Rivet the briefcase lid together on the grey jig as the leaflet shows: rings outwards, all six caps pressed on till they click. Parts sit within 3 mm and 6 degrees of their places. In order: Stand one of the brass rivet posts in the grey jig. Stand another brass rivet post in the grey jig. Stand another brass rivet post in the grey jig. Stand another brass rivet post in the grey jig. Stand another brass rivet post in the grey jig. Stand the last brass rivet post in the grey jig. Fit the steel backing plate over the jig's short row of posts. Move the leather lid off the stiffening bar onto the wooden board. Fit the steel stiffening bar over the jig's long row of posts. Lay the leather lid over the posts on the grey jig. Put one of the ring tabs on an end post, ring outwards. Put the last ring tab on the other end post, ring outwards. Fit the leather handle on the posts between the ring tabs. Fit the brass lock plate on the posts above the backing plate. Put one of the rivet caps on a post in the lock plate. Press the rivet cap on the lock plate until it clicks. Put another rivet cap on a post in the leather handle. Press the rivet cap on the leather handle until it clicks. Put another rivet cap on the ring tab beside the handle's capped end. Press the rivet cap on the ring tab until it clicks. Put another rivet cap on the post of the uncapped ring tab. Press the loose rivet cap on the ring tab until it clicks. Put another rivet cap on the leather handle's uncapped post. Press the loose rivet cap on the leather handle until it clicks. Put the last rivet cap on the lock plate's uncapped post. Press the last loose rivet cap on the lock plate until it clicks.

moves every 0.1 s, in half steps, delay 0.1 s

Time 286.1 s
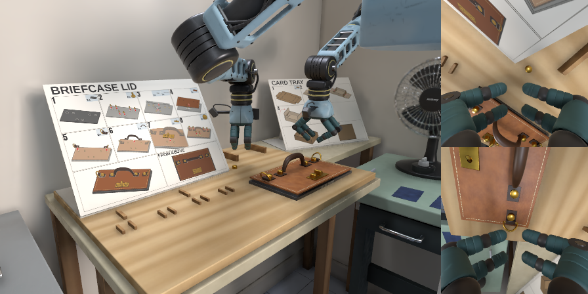C515 R576556474504599510430496571019t519483609i519518609m481518609r481482609e628463506 L515562460501600499497501600019t519518609i519482609m481482609r481518609e496496387

R572444557493580507500 L495540538501402502500
R565450552493580507500 L495540535501402502500
R557456543492578506500 L496540532501406502500
R543468534492566506500 L497536527501420502500
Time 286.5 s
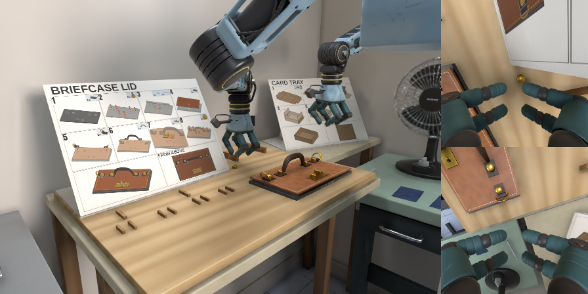C515 R587547483502600503471497596019t519483609i519518609m481518609r481482609e651459504 L514570466501600499442502582019t519518609i519482609m481482609r481518609e503499392

R529478524493552505500 L495530521501438502500
R515488511497530502500 L496520512504462502500
R507494503498514501500 L497512507
L499506503
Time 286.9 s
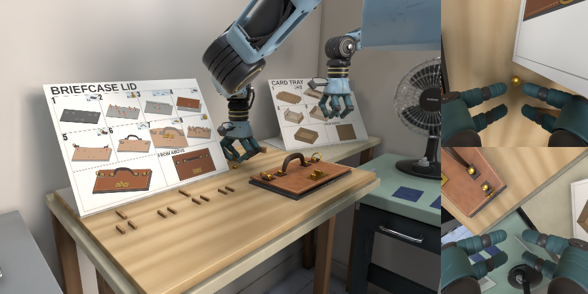C515 R591544487500600500493500600019t519483609i519518609m481518609r481482609e659459501 L514574470501600499422501562019t519518609i519482609m481482609r481518609e507500395

R501498497
L501500497500500500500
hold
hold
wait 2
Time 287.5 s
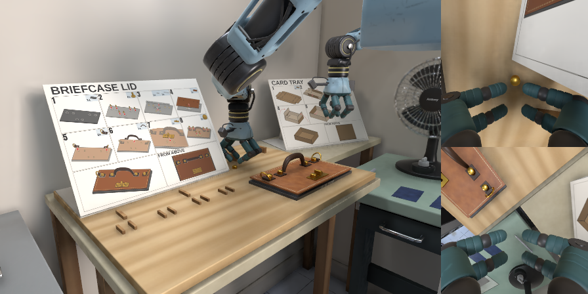C515 R591544487500600500494500600019t519483609i519518609m481518609r481482609e660459501 L513574470500600500421500562019t519518609i519482609m481482609r481518609e508500396

L498498497
R499498496
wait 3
L499510496
L499518496
L499522496
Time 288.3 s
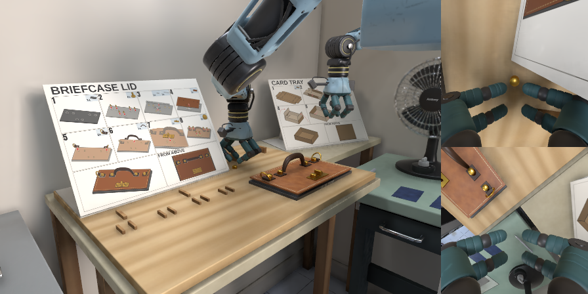C515 R591544487500600500494500600019t519483609i519518609m481518609r481482609e660459501 L513574470500600500421500562019t519518609i519482609m481482609r481518609e508500396

L499518498
L499514498
L501510497
hold
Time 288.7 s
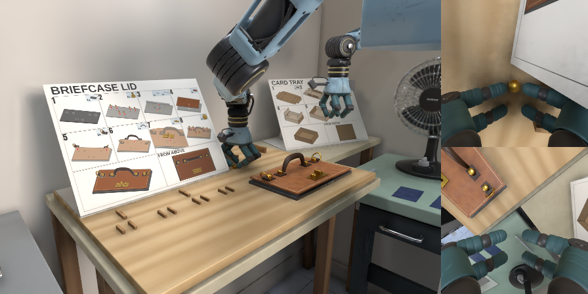C515 R591544487500600500494500600019t519483609i519518609m481518609r481482609e660459501 L513578470500600500421500562019t519518609i519482609m481482609r481518609e509501396

hold
hold
Lt500496500i500505500m500505500r500495500
hold
Lt500496501
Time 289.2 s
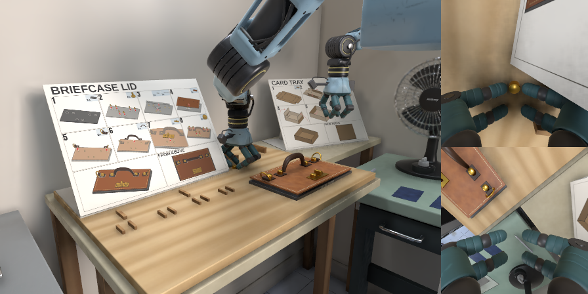C515 R591544487500600500494500600019t519483609i519518609m481518609r481482609e660459501 L513579470500600500421500562014t519515608i519485608m481485609r481515609e509501396

Lm500504501r500496501
Lt500501501i500499501m500504501r500496501
L501502497i500499500m500505500r500495500
Lm500505500r500495500
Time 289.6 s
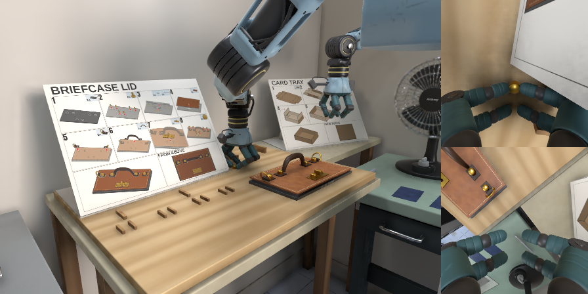C515 R591544487500600500494500600019t519483609i519518609m481518609r481482609e659459501 L513579470500600500421500562013t519514609i519486609m481490609r481510609e509501396

Lt500501500m500505500r500495500
Lm500502500r500497500
Lt500498500i500503499m500501499r500499499
Lt500496498i500505497m500503497r500497497
Li500506497
Lm500504497r500496497
hold
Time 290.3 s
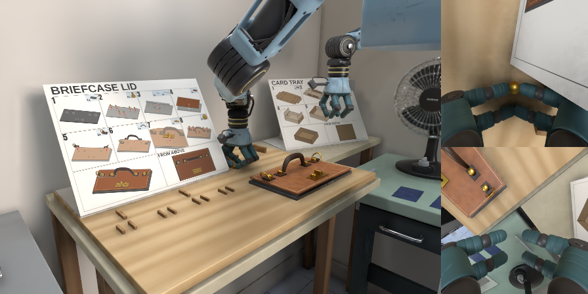C515 R591544487500600500494500600019t519483609i519518609m481518609r481482609e659459501 L513579470500600500421500562010t519513608i519487608m481494608r481506608e509501396

hold
L501496497t500497499
L501490497
L502484496t500498499m500503498r500498498
L504478495t500499499i500502499m500501499r500499499
L515466490500506500500t500499500i500502500m500501500
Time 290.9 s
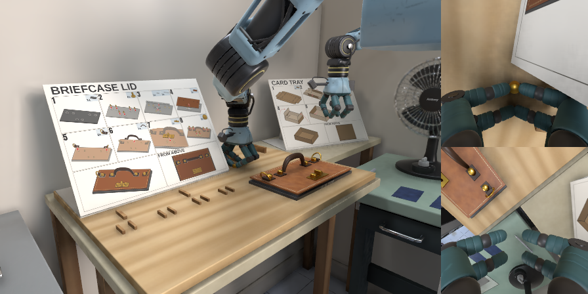C515 R591544487500600500494500600019t519483609i519518609m481518609r481482609e660459501 L513577470500600500421500562010t519513608i519487608m481494608r481506608e509501396

L529452482500512500500r500499500
L559446469500520500500i500502499
L587450454500526500500t500498499i500503498m500502499r500498499
L608454442499530498500m500502498
